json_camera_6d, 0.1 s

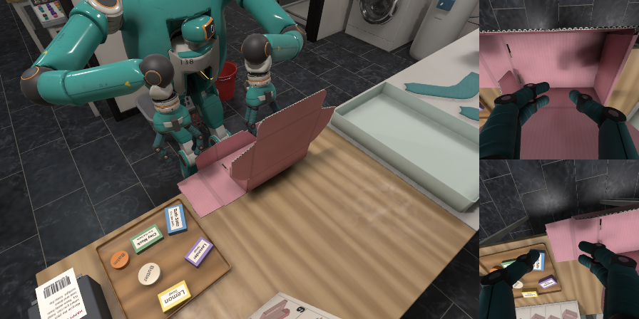R -158 -17 744, 9 75 66, 89 -36 28, 60, tips 0 -39 146, 12 38 146, -12 38 146. L 75 -89 814, 14 80 58, 86 -40 33, 30, tips 0 24 145, 12 -23 146, -12 -23 147. Base. Camera 1480, -2 -66 -75
{"right": {"position": [-0.158, -0.017, 0.744], "rotation": [-0.449, -0.561, 0.695, 0.889, -0.359, 0.285], "gripper": 0.060, "thumb": [0.000, -0.039, 0.146], "index": [0.012, 0.038, 0.146], "middle": [-0.012, 0.038, 0.146]}, "left": {"position": [0.075, -0.089, 0.814], "rotation": [-0.495, -0.451, 0.743, 0.857, -0.395, 0.331], "gripper": 0.030, "thumb": [0.000, 0.024, 0.145], "index": [0.012, -0.023, 0.146], "middle": [-0.012, -0.023, 0.147]}, "base": [0.000, 0.000, 0.000]}

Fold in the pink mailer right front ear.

{"right": {"position": [-0.157, -0.018, 0.745], "rotation": [-0.450, -0.560, 0.696, 0.889, -0.359, 0.286], "gripper": 0.060, "thumb": [0.000, -0.039, 0.146], "index": [0.012, 0.038, 0.146], "middle": [-0.012, 0.038, 0.146]}, "left": {"position": [0.076, -0.090, 0.815], "rotation": [-0.495, -0.449, 0.744, 0.857, -0.395, 0.332], "gripper": 0.030, "thumb": [0.000, 0.024, 0.145], "index": [0.012, -0.023, 0.146], "middle": [-0.012, -0.023, 0.147]}, "base": [0.002, -0.002, -0.015]}
